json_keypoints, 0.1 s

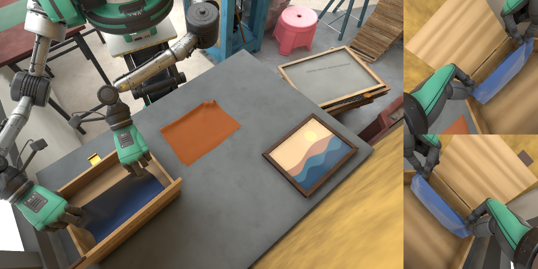R 647 -338 936, 16 11 -98, 80 57 19, 0, tips 14 38 125, 24 47 125, 6 49 125, -10 43 56, -22 41 51. L 589 -158 938, 21 0 -98, -98 -2 -21, 0, tips 14 -49 122, 25 -51 126, 5 -54 123, -11 -43 56, -22 -42 51. Base. Camera 879 -37 1537, -47 13 -87, 37 93 -6
{"right": {"points": [628.1, -350.5, 1054.1, 639.3, -343.5, 934.4, 655.3, -332.1, 938.3], "thumb": [13.9, 38.2, 124.7], "index": [24.2, 47.0, 124.7], "middle": [6.1, 48.6, 125.3], "ring": [-10.0, 42.6, 55.7], "little": [-21.8, 41.5, 51.0]}, "left": {"points": [563.6, -157.9, 1055.2, 579.3, -157.7, 935.8, 598.8, -157.3, 940.0], "thumb": [14.2, -48.8, 122.3], "index": [24.5, -51.1, 126.0], "middle": [5.2, -53.7, 123.4], "ring": [-10.5, -43.3, 55.7], "little": [-22.0, -42.1, 50.9]}, "base": [0.0, 0.0, 0.000]}

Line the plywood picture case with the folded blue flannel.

{"right": {"points": [607.3, -357.1, 1034.1, 613.8, -352.2, 914.0, 629.9, -340.7, 917.0], "thumb": [21.0, 77.8, 102.2], "index": [17.4, 29.9, 115.6], "middle": [3.9, 30.0, 113.5], "ring": [-10.5, 42.1, 56.1], "little": [-21.2, 40.7, 51.4]}, "left": {"points": [543.4, -165.1, 1034.4, 554.1, -165.4, 914.4, 573.8, -165.1, 917.9], "thumb": [20.5, -80.1, 102.6], "index": [17.7, -30.0, 116.0], "middle": [4.9, -40.1, 116.1], "ring": [-10.8, -43.6, 55.5], "little": [-21.6, -42.0, 50.9]}, "base": [0.0, -0.1, 0.000]}
